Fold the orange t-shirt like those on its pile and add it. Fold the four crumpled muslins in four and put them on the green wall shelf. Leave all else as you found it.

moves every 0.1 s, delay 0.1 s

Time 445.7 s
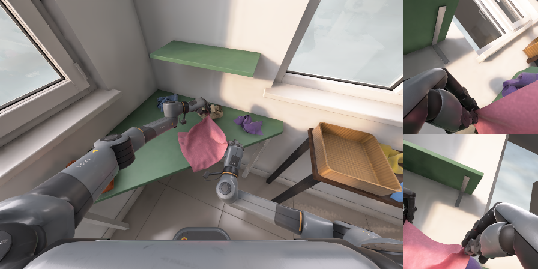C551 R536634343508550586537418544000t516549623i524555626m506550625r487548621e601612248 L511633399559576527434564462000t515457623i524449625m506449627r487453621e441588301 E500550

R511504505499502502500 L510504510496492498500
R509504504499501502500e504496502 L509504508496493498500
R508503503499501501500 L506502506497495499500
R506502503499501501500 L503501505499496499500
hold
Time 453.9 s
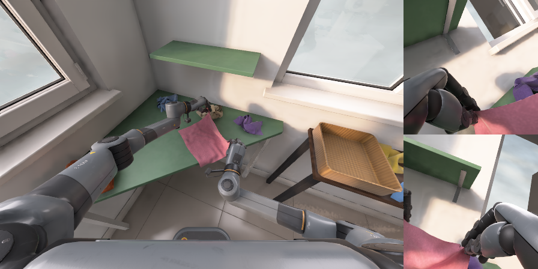C551 R537632343505554584540422547000t516549623i524555626m506550625r487548621e602611249 L509632401556577530440562449000t515457623i524449625m506449627r487453621e434588299 E500550

R491492496499496499500 L482493491502501502500
R490494496499497500500 L481494491501501502500
R490495496499497500500 L481495491501501502500
R489496495 L482497491502502502500
R488498494500498499500 L482499491
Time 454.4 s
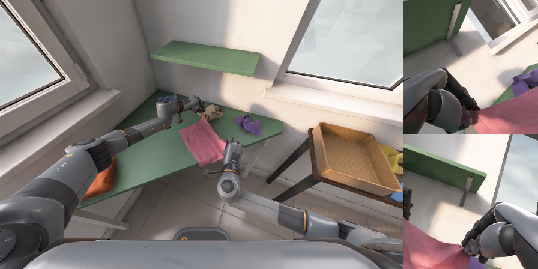C551 R531629341501555583536422551000t516549623i524555626m506550625r487548621e602611249 L499629396553579531437561453000t515457623i524449625m506449627r487453621e421587296 E500550

R486501493 L482501490501502501500
R485504492 L482504490501502501500
R483506491501500499500e488507503 L482506490501502500500
R481508489 L482508490501502500500
R481510489501500499500 L483509490501503501500
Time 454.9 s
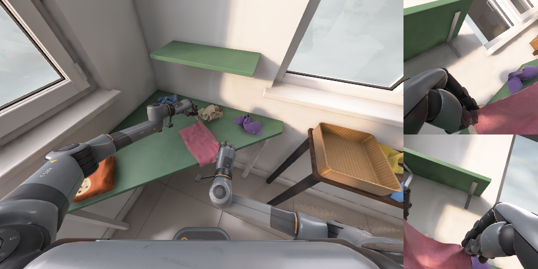C551 R522631336501554584535421551000t516549623i524555626m506550625r487548621e596615249 L490631391553579531434562457000t515457623i524449625m506449627r487453621e413587291 E500550

R482511489501500498500 L483511490501503501500
R483510489 L483511490501502500500
R483511490500500499500 L484511490501502500500
R484512490500499498500 L484512491502502501500
R485512491501499497500 L485513491
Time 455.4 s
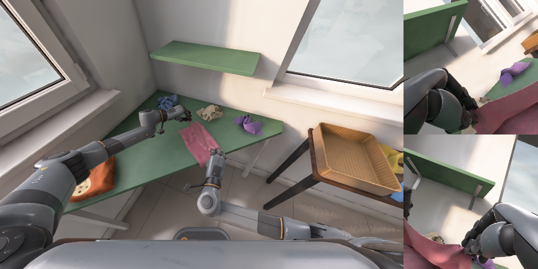C551 R513637330502553585532419550000t515549623i524555626m506550625r487548621e588620248 L481637385553579531432562461000t515457623i524449625m506449627r487453621e408590286 E500550

R485513492501499497500 L486514492501501500500
R485515492501499497500 L486515492501502500500
R486515492501499497500 L486515492501502500500
R487515492500499497500 L486515492502502500500
R487515492500499497500 L487515492
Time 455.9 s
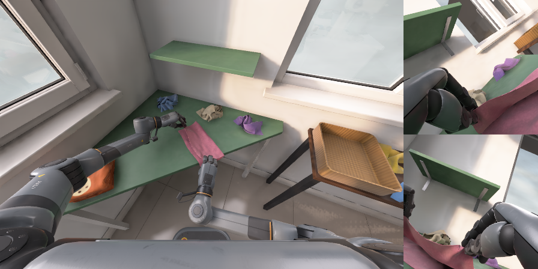C551 R505645326504551586527417548000t515549623i524555626m506550625r487548621e581622248 L473645381554578532431563465000t515457623i524449625m506449627r487453621e407593282 E500550

R487516492501500498500e486504502 L487516492501501499500
R488514493501500498500 L489514493
R490512495 L491513495
R493510496500500499500 L494510496501501500500
R496507497 L495507497
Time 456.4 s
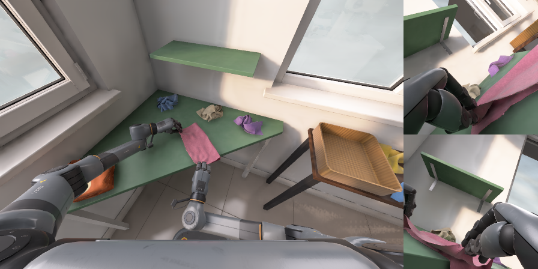C551 R500652323506550587524415547000t515549623i524555626m506550625r487548621e574624248 L468652377555577533431564467000t515457623i524449625m506449627r487453621e407596279 E500550

R498503498
hold
hold
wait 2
R502497500 L500498500
R503494501 L501495500
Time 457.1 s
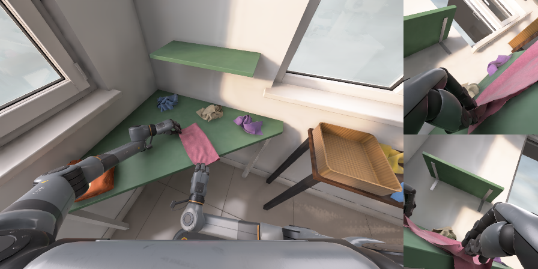C551 R499653322506550587524415547000t515549623i524555626m506550625r487548621e574624248 L467653377555577532431564467000t515457623i524449625m506449627r487453621e407596279 E500550

R505492501 L502493501
R506492502 L502493501
R507496502 L502496501
R506500502501500500500
R505505502 L501503500
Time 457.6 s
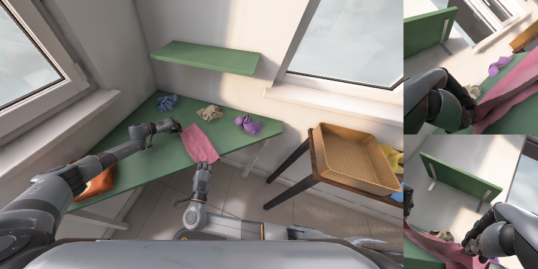C551 R502650323506550587524415547000t515549623i524555626m506550625r487548621e577624248 L468650378555577532431564467000t515457623i524449625m506449627r487453621e406595279 E500550

R504509502 L501505500
R502510501 L501506500
R501508501 L501505500
hold
R500501500
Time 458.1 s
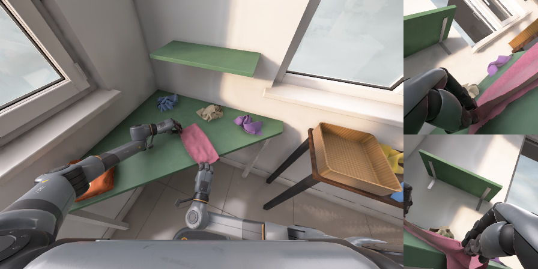C551 R504654324506549587524415547000t515549623i524555626m506550625r487548621e577624248 L468653378555577532431564467000t515457623i524449625m506449627r487453621e408596280 E500550

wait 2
Rt504522490i499483493m500492496r500502500 Lt505476489i499514493m500510494r500498500
Rt502502498i500496497m500503499r499507500 Lt504492496i500502498m500500497r499493500
Rt501484501i501507499m500511500r499516500 Lt502509500i501494499m500490499r499484500
Rt501480501i501511499m500512500r499513500 Lt502517501i501486501m500487499r499487500
Rt502480500i501511499m500509500r499508499 Lt502518501i501484500m500487499r499492499
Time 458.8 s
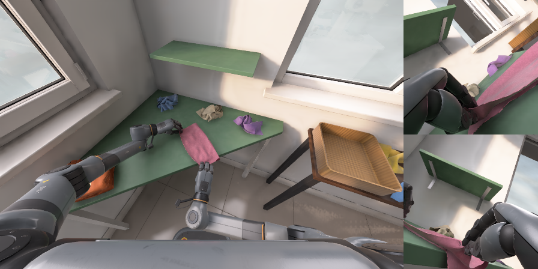C551 R504654324506549587524415547000t516542623i525559625m506557625r486558621e577624248 L468653378555577532431564467000t516460622i524445624m506443625r486442621e408596280 E500550

Rt501488500i501507500m500507500r499506500 Lt501512501i501489500m500493499r499493500
Rt500495500i500502500 Lt500504500i500497499
Lt500503501
Lr500499500
Rr500501500 Lt499504501
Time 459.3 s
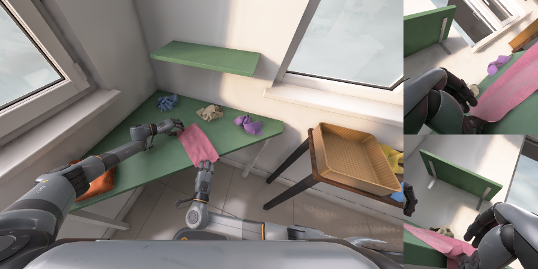C551 R504654324506549587524415547023t517526624i525566625m506566625r486567621e577624248 L468652378555577533431564467022t517471623i525433624m506433624r486433621e408596280 E500550

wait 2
R500500497t500495500i500505500m500506500r500505500 L497501499t499509500i500496500m500496500r500496500
R501501494t500491500i501509500m500510500r499509500 L494500498t500510500
R501501490 L491498495t500511500
R502500488 L489497493t500510500
R502500487 L488497493t499508501
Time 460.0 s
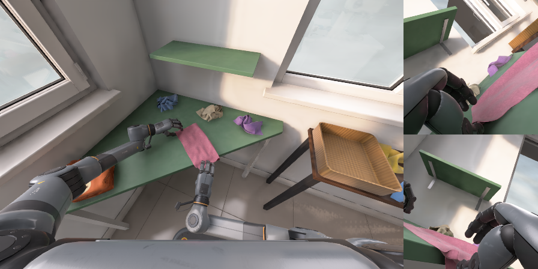C551 R504654320506549587524415547041t517518624i526575625m506576625r485575621e577624246 L465651376555577533430564467032t517478623i526429624m506429624r485429621e405595278 E500550

R502501487499500500500 L488497493
R501501489 L491498494
R501500492 L493498496t500501500
hold
R500500499 Lt501497500
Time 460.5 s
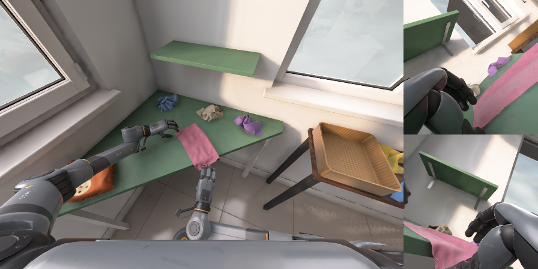C551 R505654315506550586524415547042t517518624i526575625m506576625r485576621e579624243 L460650373555577533430564467037t516483624i526429624m506429624r485429621e401594275 E500550

Lt501495500
hold
Lt500497500
hold
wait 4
R500497501498500500500t500504500i500498500m500497500r500498500 L502498500499499501500
